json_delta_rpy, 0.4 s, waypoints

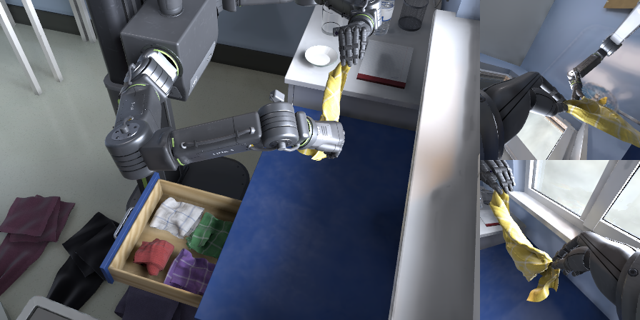R 541 -298 459, -4 41 -91, 92 38 13, 0, tips 15 37 105, 19 48 106, 4 42 107, -11 38 102, -23 40 92. L 537 -89 513, 14 -87 -47, 32 48 -81, 0, tips 12 -34 105, 16 -42 105, 2 -38 106, -10 -38 102, -23 -40 91. Base. Camera 606 -992 1217, -23 60 -77, 95 32 -3

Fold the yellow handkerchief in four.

{"right": {"position": {"x": 6.2, "y": 26.6, "z": -33.9}, "rotation": {"roll": 6.9, "pitch": 4.3, "yaw": -4.6}, "thumb": {"thumb_x": 0.7, "thumb_y": 24.0, "thumb_z": -10.5}, "index": {"index_x": -1.8, "index_y": -14.2, "index_z": -5.5}, "middle": {"middle_x": 0.6, "middle_y": -8.9, "middle_z": -4.7}, "ring": {"ring_x": 0.0, "ring_y": -0.1, "ring_z": 0.0}, "little": {"little_x": 0.5, "little_y": 0.2, "little_z": -0.3}}, "left": {"position": {"x": 4.8, "y": 4.5, "z": 16.5}, "rotation": {"roll": 1.9, "pitch": -18.0, "yaw": -4.4}, "thumb": {"thumb_x": 3.7, "thumb_y": -23.1, "thumb_z": -10.1}, "index": {"index_x": 0.3, "index_y": 14.6, "index_z": -6.0}, "middle": {"middle_x": 1.6, "middle_y": 6.6, "middle_z": -3.7}, "ring": {"ring_x": 0.0, "ring_y": -0.7, "ring_z": 0.0}, "little": {"little_x": 0.1, "little_y": 0.0, "little_z": 0.0}}, "base": {"forward": -0.2, "left": -0.1, "turn_left": 0.0}}
